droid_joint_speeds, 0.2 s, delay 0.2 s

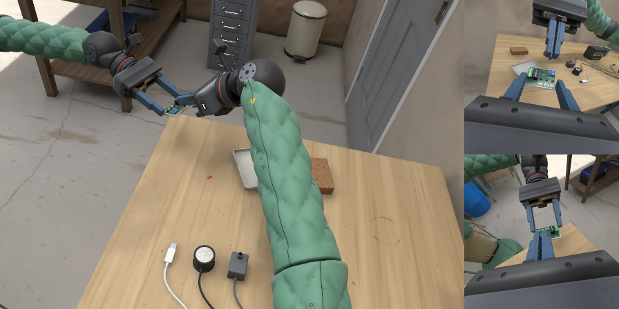R joints 90 30 -80 99 -47 64 -55, 696 117 183, -37 73 -58, 89 46 0, 3. L joints 57 68 -54 128 -82 27 -16, 681 169 140, 44 -86 -26, -89 -45 -1, 59. Torso joints 466. Camera 413 -470 686, 42 57 -71, 86 -50 11

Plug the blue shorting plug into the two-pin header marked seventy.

[-0.28, -0.02, 0.16, 0.06, 0.16, -0.26, -0.14, 1.00, 0.00, 0.00, 0.00, 0.00, 0.00, 0.00, 0.00, 0.55, 0.000]
